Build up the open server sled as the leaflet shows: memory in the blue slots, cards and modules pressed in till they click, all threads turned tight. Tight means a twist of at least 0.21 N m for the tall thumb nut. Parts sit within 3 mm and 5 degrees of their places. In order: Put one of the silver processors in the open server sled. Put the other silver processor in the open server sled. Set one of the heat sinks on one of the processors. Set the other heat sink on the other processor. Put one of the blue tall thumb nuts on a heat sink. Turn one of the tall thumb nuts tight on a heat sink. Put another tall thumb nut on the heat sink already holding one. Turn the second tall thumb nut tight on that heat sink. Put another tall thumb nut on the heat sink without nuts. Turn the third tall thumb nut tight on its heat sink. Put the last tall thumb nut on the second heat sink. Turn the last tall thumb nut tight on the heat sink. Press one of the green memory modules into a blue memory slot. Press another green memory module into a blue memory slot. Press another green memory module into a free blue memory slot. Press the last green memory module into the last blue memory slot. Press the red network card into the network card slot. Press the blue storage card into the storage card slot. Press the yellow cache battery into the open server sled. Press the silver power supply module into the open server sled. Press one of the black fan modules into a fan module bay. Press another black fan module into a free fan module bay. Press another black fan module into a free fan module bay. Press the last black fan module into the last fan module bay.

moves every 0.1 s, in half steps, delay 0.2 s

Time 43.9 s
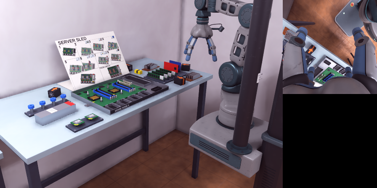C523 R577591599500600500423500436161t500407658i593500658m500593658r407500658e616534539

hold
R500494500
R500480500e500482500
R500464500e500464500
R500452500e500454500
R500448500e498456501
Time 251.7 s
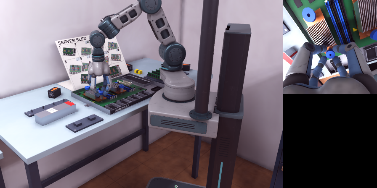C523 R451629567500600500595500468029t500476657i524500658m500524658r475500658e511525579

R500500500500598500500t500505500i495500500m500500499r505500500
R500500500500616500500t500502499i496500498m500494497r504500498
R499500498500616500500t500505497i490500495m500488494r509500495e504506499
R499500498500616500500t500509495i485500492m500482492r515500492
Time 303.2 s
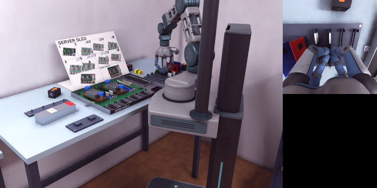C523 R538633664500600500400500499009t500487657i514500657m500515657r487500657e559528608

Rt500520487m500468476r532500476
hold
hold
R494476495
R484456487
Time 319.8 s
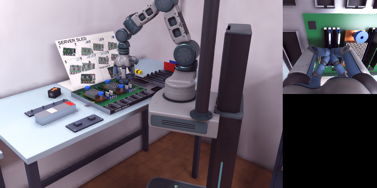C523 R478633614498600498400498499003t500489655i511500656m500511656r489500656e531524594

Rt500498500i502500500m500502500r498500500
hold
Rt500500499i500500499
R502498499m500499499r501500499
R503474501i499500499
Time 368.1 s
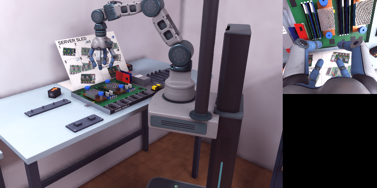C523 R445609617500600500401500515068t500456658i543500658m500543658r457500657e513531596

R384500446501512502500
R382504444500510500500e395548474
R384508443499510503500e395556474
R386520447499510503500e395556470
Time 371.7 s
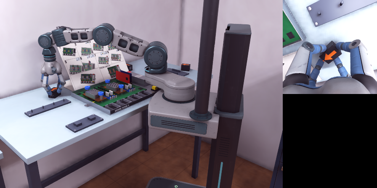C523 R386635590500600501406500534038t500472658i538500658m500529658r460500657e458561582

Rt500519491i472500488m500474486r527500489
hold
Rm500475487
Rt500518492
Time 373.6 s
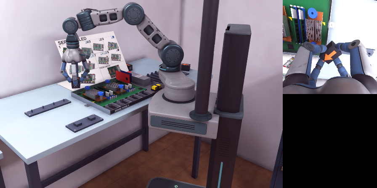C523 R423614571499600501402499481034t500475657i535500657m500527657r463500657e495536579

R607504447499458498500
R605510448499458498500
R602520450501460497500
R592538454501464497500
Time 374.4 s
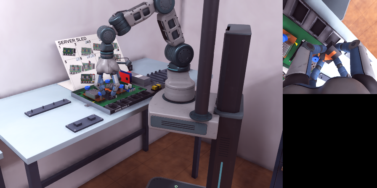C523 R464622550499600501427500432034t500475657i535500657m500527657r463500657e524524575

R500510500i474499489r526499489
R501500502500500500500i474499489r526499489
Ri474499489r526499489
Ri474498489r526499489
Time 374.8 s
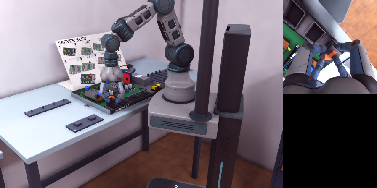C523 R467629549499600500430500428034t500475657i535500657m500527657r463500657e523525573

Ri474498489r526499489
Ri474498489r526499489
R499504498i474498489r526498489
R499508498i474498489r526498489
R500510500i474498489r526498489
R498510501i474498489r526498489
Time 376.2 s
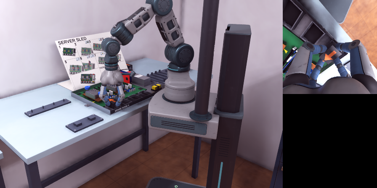C523 R467633549499600500430500428034t500475657i535500657m500527657r463500657e521526572

Ri474498489m501475487r526498489
Rt500521490i467498485m501469483r533498485
R500508500t500528484i458498476m501460473r542498476
R500512500t500529483i456498474m501458471r544498474
R500518500i456498474r544498474
R500522500i456498475r544498475
R500526500t500530483i456500474
R501530502
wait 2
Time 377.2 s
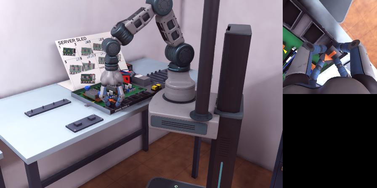C523 R467634549499600500430499429033t500475656i534500657m500527656r464500656e521526572

R500514500
R500502500t500523488i465500483m500467481r534500484
R503500501t500508497i487500496m500488495r512500496
R504500502t500499500i501500500m500501500r499500500
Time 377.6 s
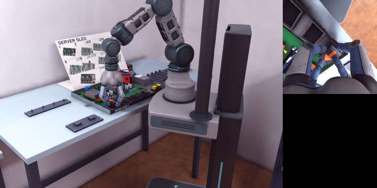C523 R467634549499600500430500428033t500475656i534500656m500527656r464500656e521526572

R505502504t500497500i503500500m500503500r497500500
R505502504t500495500i505500500m500504500r496500500
Rt500483500i512500500m500513500r488500500
R502496503t500485500i510500500m500515499r488500500
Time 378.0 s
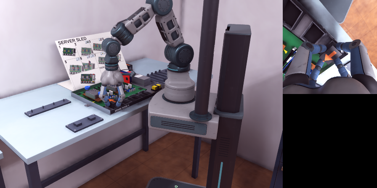C523 R467634549499600500430500428039t500473657i537500657m500531657r460500657e521526573

R502472503t500490500i504500500m500512500r494500500
R507448507t500496500i498500500m500505500r501500500
R534444532m500500501r506500501
R565456564499502498500
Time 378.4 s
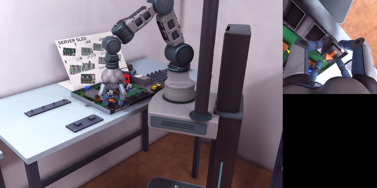C523 R468630550499600500430500428068t500458657i546500657m500544657r451500657e523525573

R588472583
R595486590500502500500
R596494592502504499500
R596498592e603490502
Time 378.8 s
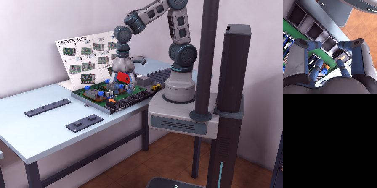C523 R482622563499600500430499429069t500456657i543500657m500544658r456500658e539520580

R596500592501504497500
R598500591
R596502592502504499500e581500462
R595500590e563500447
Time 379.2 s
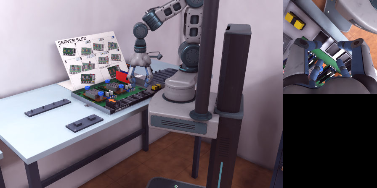C523 R503621582499600500428499431069t500456657i543500657m500544658r456500658e562518581

R597500589502502499500e543500449
R596500592502502499500e529500461
R594500596502504499500e516500474
R595500593502504499500
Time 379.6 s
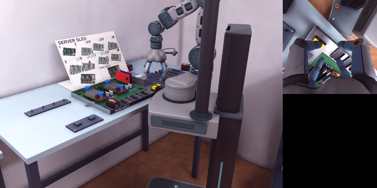C523 R523622600499600499427499432069t500456657i543500657m500544658r456500658e576518572

R596502592502504499500
R595506593502504499500
R591512588
R582518582
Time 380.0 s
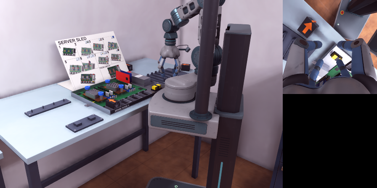C523 R543622619499600499425499434069t500456657i543500657m500544658r456500658e578518568

R558528560503502498500
R532534534
R510524515
R502510506
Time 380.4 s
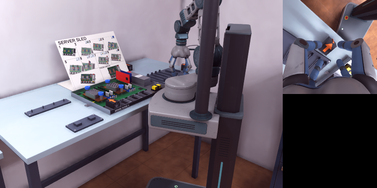C523 R558626633499600500424499435069t500456657i543500657m500544658r456500658e576519576

hold
hold
hold
hold
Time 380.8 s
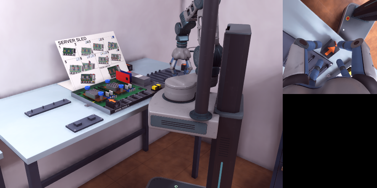C523 R559629634500600500424500435069t500456657i543500657m500544658r456500658e576520579

hold
hold
R498500501
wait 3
R502516499
R502530499498502501500
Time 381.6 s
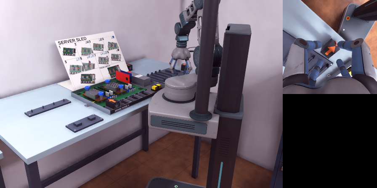C523 R559629635500600501424500435069t500456657i543500657m500544658r456500658e576520579

R501532497
R502522499
R501512497
R500506500
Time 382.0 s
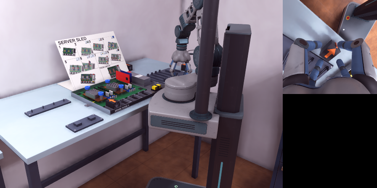C523 R559633635500600500423500436069t500456657i543500657m500544658r456500658e575521582

hold
hold
R500500500t500504501i496500501m500495500r506500500
hold
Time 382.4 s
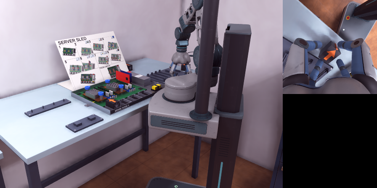C523 R559635634500600500423500436069t500456657i543500657m500544658r456500658e575521584

Rt500504501i496500501m500495500r506500500
Rt500505500i494500500m500495500r506500500
Rt500506500i494500500m500495500r506500500
Rt500506500i498500500m500495500r501500500
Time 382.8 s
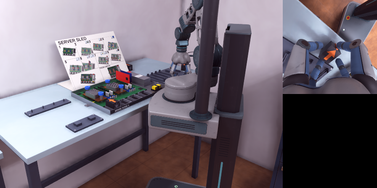C523 R559635634500600500423500436060t500460658i540500658m500539658r462500658e575521584

Rt500506500i499500499m500495500
Rt500506500m500495500
Rt500506500m500495500r501500499
Rt500506500m500495500
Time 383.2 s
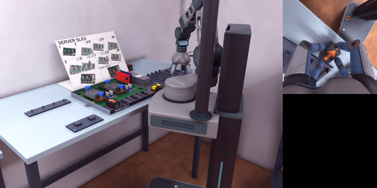C523 R559635634500600500423500436046t500468658i539500658m500533658r463500658e575521583

Rt500503500m500495500
Rt500500499m500495500
Rt500505498i493500498m500493498r508500498
Rt500513495i482500494m500484493r518500494
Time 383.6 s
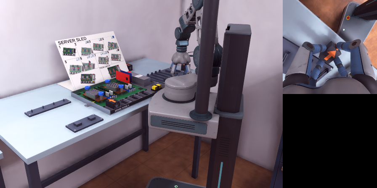C523 R559635634500600500423500436038t500472658i539500658m500529658r462500658e575521583

Rt500519491i473500489m500475487r527500489
Rt500519491i472500488m500473485r528500488
Rm500474486
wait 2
R495478496499506498500
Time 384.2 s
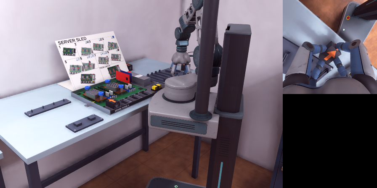C523 R559635634500600500423500436034t500474657i537500657m500527657r465500657e575521584

R488456489499516498500
R472448473500534500500
R456454460500552500500
R445466451500562500500
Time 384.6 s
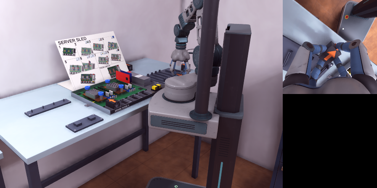C523 R557629633500600500418500442034t500474657i537500657m500527657r465500657e575520580

R438476445500566500500
R438486441498568501500
R438492441498570501500
R436496442497570499500
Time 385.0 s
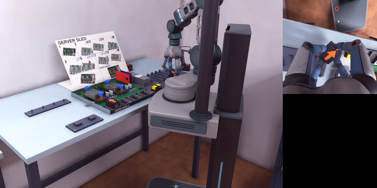C523 R546623622500600501401500483034t500474657i537500657m500527657r465500657e576518571

R436498442497568499500
R436500442498568501500e494500502
R436500442500568500500e487500502
R438500438500570500500e481500504
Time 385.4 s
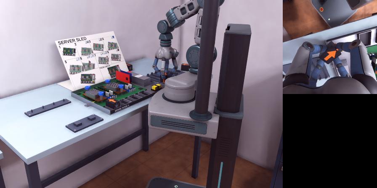C523 R533622611501600500405501532034t500474657i537500657m500527657r465500657e578519569

R435500443499570503500e482500512
R435500443499568503500
R438500441498568501500
R436500442498570501500
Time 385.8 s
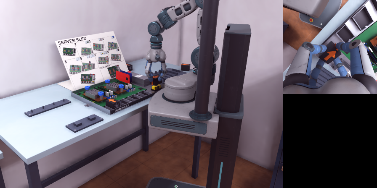C523 R520622599501600500432500574034t500474657i537500657m500527657r465500657e574518571

R436500442498570501500e461502521
R436500442498568501500e457500529
R437500443500570500500e451500531
R437500443501570502500e445500525
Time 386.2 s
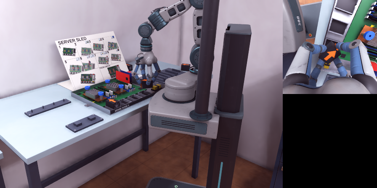C523 R506622586501600500475500597034t500474657i537500657m500527657r465500657e567519574

R439502442501570502500i473499489m500473485r528499488e440502519
R437504443498570501500e435502511
R437508443498568501500e428504505
R440512444498566501500
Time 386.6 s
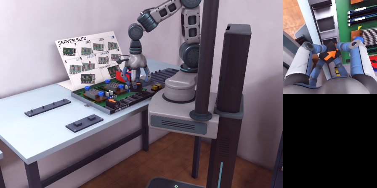C523 R493622575501600501525499597034t500474657i537500657m500527657r465500657e556519580

R446518449500560500500
R464524464500544500500
R479528480501526502500
R493520493
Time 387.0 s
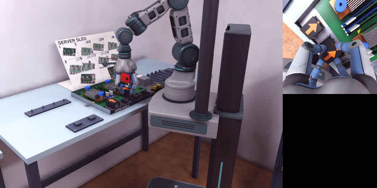C523 R481626564501600500564499577034t500474657i537500657m500527657r465500657e541520579

hold
R501500502498500501500
hold
hold
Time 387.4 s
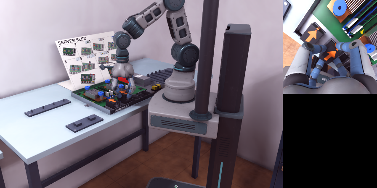C523 R480629562501600500570499571034t500474657i537500657m500527657r465500657e536522578

R500500500t500517492i473499489r527499488
R500502500i473499489r527499488
R500506500i473499489r528499488
R500508500i473499489r527499488
R502508499i473499489r527499488
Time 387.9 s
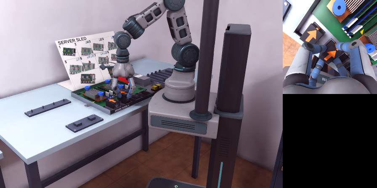C523 R480629562500600500570500571034t500474657i537500657m500527657r465500657e536522578

R502510499i473499489r527499488
R500510500i473499489r527499488
R498510501i473498489r527499488
R500510500i473498489r527498488
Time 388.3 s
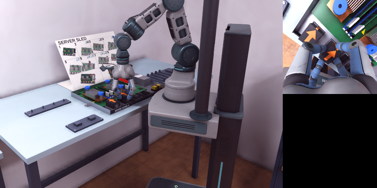C523 R480631562500600500570500571034t500474657i537500657m500527657r465500657e535522578

R500510500i473498489r527498488
R500508500i473498489r527498488
Ri473498489r527498488
Ri473498489r527498488
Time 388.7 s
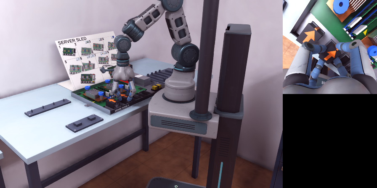C523 R480633562500600500570500571034t500474657i537500657m500527657r465500657e533522577

Ri473498489r527498488
Ri473498489r527498488
Rt500521490i468498485m500468481r532498484
R500508500t500528484i457498476m500459471r543498475
R500512500t500529483i455498474m500457469r544498473
R500516500i455498474r544498473
R500520500t500529484i455498474r544498473
R500526500t500530483m500458471
R500530500
hold
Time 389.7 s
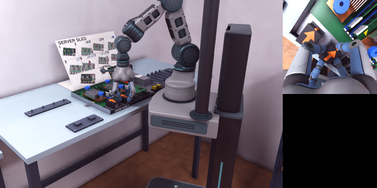C523 R480634562500600500570500571033t500475657i536500657m500526657r465500657e533523577

hold
R498514501
R498502501t500523488i465500483m500467480r535500483
R502500503502502499500t500508497i487500496m500488495r513500496
R503500505t500499500i501500500m500501500r499500500
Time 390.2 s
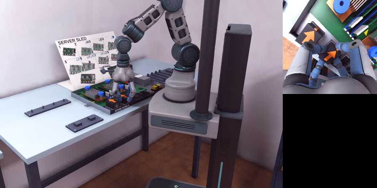C523 R480634562500600500570500571033t500475657i536500657m500526657r465500656e533523577

R506502508t500497500i503500500m500503500r497500500
R508502509t500496500i505500500m500505500r496500500
Rt500486500i511500500m500514500r489500500
R503496505t500486499i509500500r489500500
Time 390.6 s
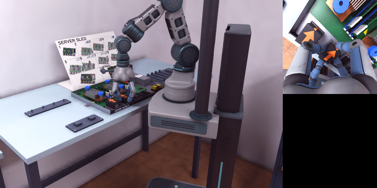C523 R480634563500600500570500571038t500471657i538500657m500528657r463500657e533523577

R502476503t500487499i503500500r496500500
R504452507500498500500t500495500m500506500
R524446535500496500500t500500501i497500500r503500500
R545454566500494500500
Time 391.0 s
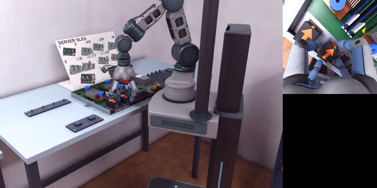C523 R481632564501600500571499571066t500456657i547500657m500541657r453500657e535522578

R562470588499492498500
R569484598499490498500
R571494601502490499500
R571498601502490499500
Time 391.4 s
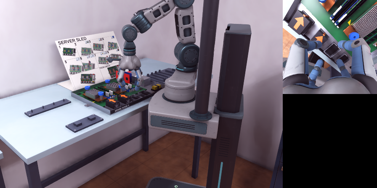C523 R489623575500600500568500574069t500456658i545500657m500544657r455500657e550519581

R571500601502490499500
R571500601500490500500
R571500601502492499500
R571500601502492499500
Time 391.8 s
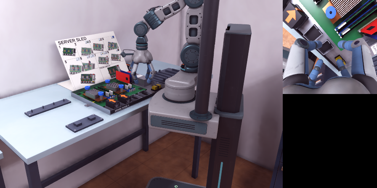C523 R504622596500600500562500579069t500456658i544500657m500544657r456500657e563518580

R570502603502490499500
R570502603502490499500
R570500603502490499500
R570500603502490499500
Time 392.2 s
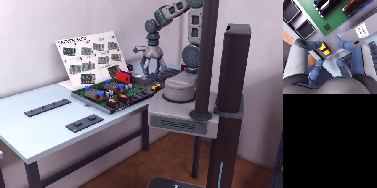C523 R520622617500600499557501582069t500456658i544500657m500544657r456500657e567518579

R570500603502490499500e501512540
R570500603502490499500
R571502601503490501500
R568502604503490501500
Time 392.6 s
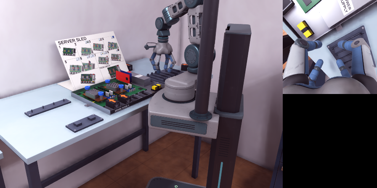C523 R534622638500600499550501586069t500456658i544500657m500544657r456500657e566520585

R568502604502490499500
R568500604502490499500
R568500604502490499500
R568502604502490499500e516542574
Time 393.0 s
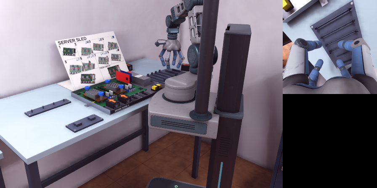C523 R550622659500600499544501590069t500456658i544500657m500544657r456500657e567524598

R568504604502490499500e517550575
R569506601502490499500e516554576
R561512597502490499500
R555520588502492499500
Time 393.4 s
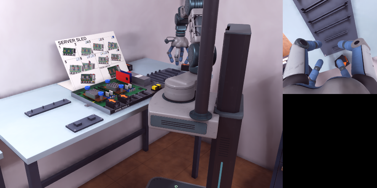C523 R565622680500600499538501593069t500456658i544500657m500544657r456500657e571532614

R539530561503494501500
R519534535
R505524514
hold
